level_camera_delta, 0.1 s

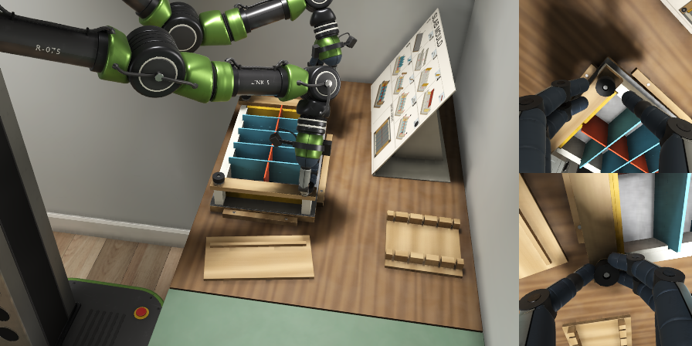R 101 876 999, 0 100 7, 22 -7 97, 16, tips 0 -18 144, 12 11 145, -12 18 146. L 166 838 1346, -2 100 7, 42 7 -90, 36, tips 0 27 145, 12 -26 146, -12 -26 147. Base. Camera 1833, 0 64 76, 100 0 0

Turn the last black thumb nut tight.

R506499499500497498502t500498500i500502500m500503500 L511473527502495490501t500500499i500500500 B500500500
